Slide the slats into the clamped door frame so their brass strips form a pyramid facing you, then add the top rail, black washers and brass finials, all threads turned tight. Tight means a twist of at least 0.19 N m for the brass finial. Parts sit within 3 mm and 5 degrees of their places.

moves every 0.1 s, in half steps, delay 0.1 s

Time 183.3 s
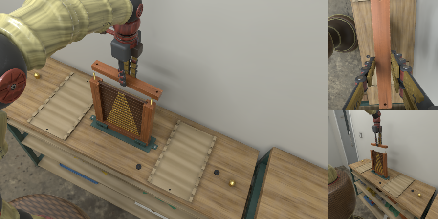C555 R482675401501600500542500591031e445569309

R492522500
hold
hold
hold
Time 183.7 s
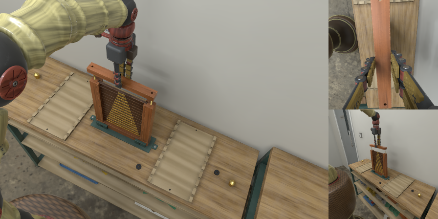C555 R479679402500600500542500591031e444570310

hold
hold
R504498498
R506498496
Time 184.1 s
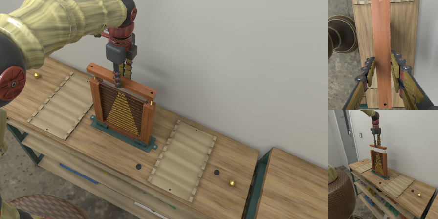C555 R479679401500600500542500591031e444570310

hold
hold
hold
R500498496
R502502496
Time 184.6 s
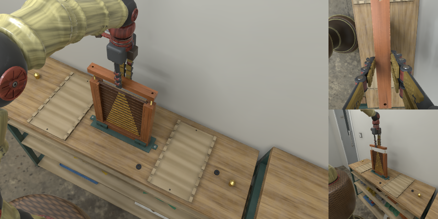C555 R480679401500600500542500591031e444570310

R502506496
R502508498
R502508498
R502506498
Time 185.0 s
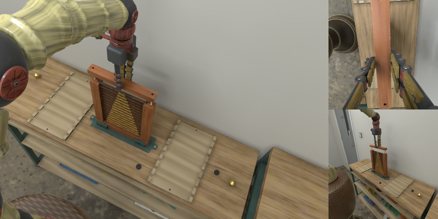C555 R480681401500600500542500591031e444570311

R502506496502500500500
R500504496
hold
hold
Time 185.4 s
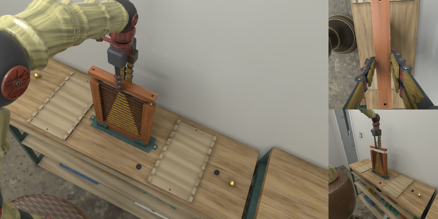C555 R480683401500600501542499591031e445571311

hold
R502510498
R502524498
R502532498
R502528498
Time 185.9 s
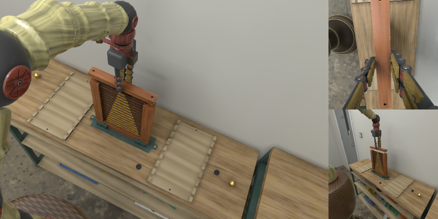C555 R480686401500600501542499591031e445572312

R502518498
R502510496500500500514
R500502498
R500500498
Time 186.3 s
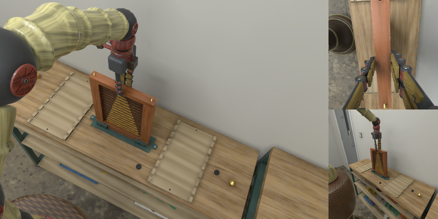C555 R480691401500600501541500591031e446573314

R500498498
hold
hold
hold
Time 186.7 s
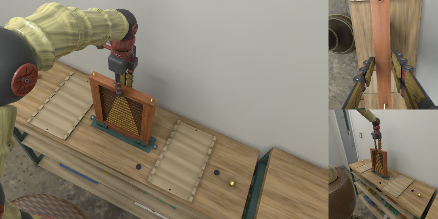C555 R480691402500600500541500591040e446573315

hold
hold
R504474496500500500497
R510452493
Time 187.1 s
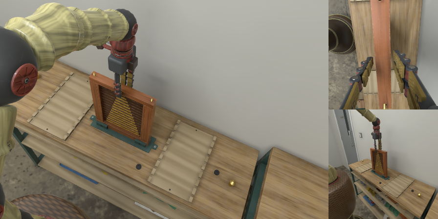C555 R480690402500600500541500591045e446573314

R539440482
R568448467
R592456460
R600462457
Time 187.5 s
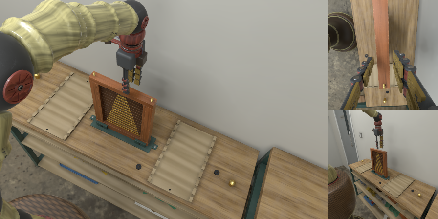C555 R489680398500600501541499591042e447571310

R602478457
R602494455
R600520457
R594540461
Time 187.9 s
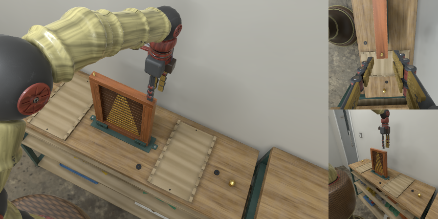C555 R510678389499600501541500591042e453571308

R584560464
R576574468
R572582469
R570584469
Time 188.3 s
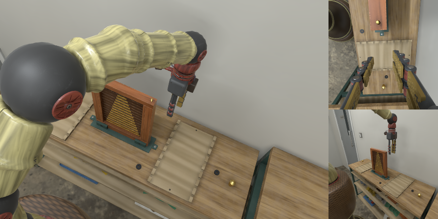C555 R527690382499600500541500591042e463575311

R567584471
R565584471
R567584471
R567582471
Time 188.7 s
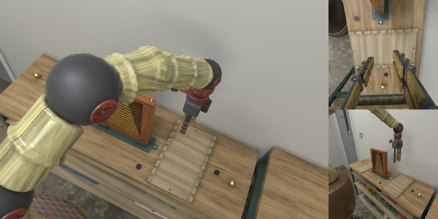C555 R541708377499600500541500591042e474583315

R565584471
R565584471
R567584471
R567584471
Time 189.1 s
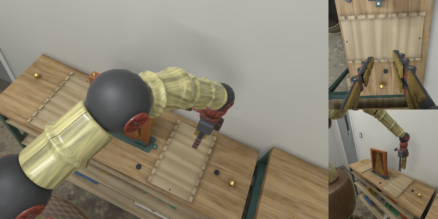C555 R556725371499600500541500591042e487593318

R567584473
R565584473
R565582473
R565580471
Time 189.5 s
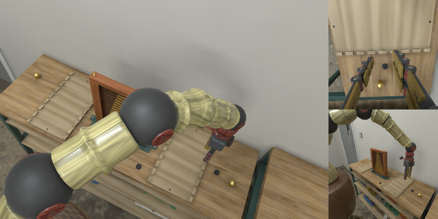C555 R570742365499600500541500591042e500606320

R563578473
R557572475
R545558482
R531538487
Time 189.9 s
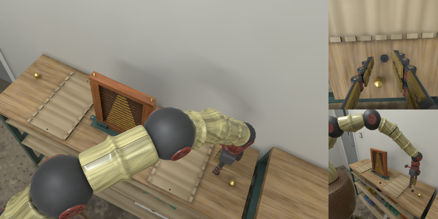C555 R583758360499600500541500591042e511620319

R514518495
hold
hold
hold
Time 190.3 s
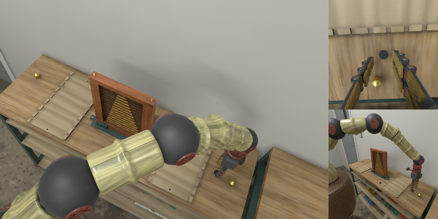C555 R586762359500600500541500591042e515626319

hold
hold
R496496500
R494494502
hold
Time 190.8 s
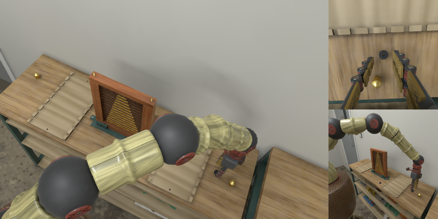C555 R586762359500600500541500591042e515626319

R496496500
hold
hold
R498510500
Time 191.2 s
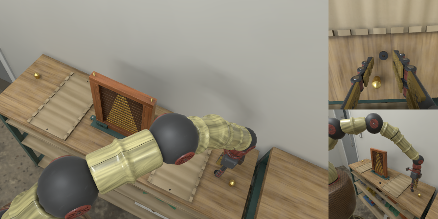C555 R586762359500600500541500591042e514626319

R498524500
R496534500
R498528500
R498518500
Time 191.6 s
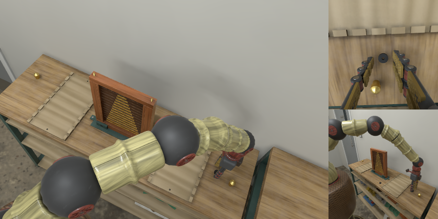C555 R586768359500600500541500591042e516629320

R498508500500500498460
R498500500500500498460
R496498498500500500460
hold
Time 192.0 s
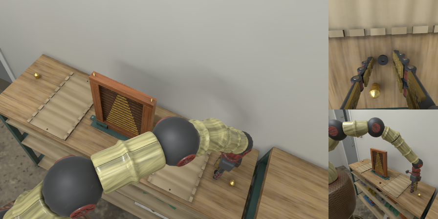C555 R586770359500600500541500591042e516631321

hold
R498500498500500500490
R498500498500500500466
hold
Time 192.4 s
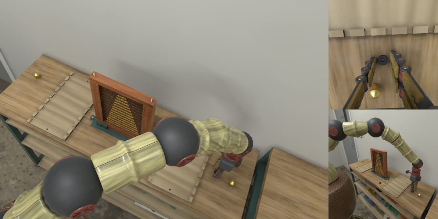C555 R586770359500600500541500591030e516631320

hold
hold
hold
hold
R496498500
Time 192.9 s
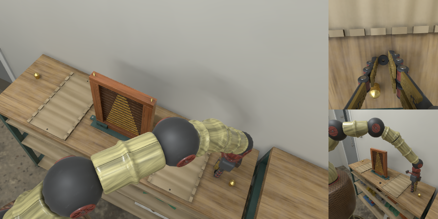C555 R586770359500600500541500591022e516631320

hold
hold
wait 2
R496474500
R490446502
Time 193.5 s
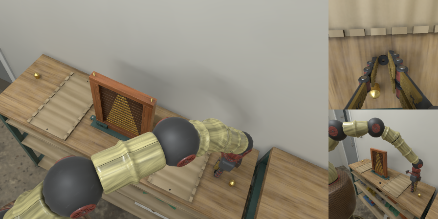C555 R586770359500600500541500591021e516631321

R473416511
R447406515
R433402523500500500500
R429402527
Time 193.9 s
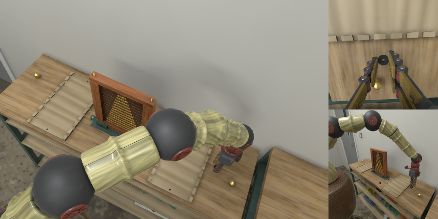C555 R581757361501600501541499591021e510620320

R429402527
R427404526
R425404526
R425404526
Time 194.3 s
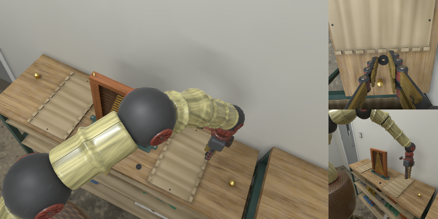C555 R565736367501600501541499591021e494600319

R427402526
R427402526
R427402526
R427402526
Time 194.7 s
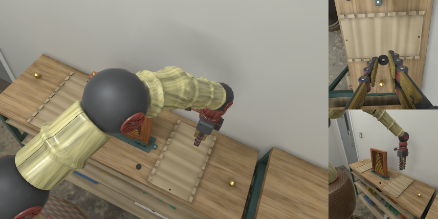C555 R552719372501600501541499591021e484590317

R427402526
R425402526
R425404526
R427404526
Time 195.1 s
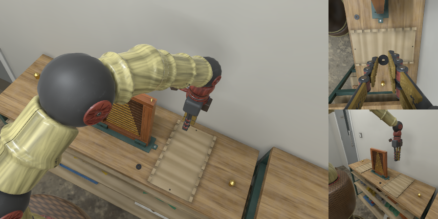C555 R538700377501600501541499591021e471580313

R425404526
R423408528
R414432532
R410464534
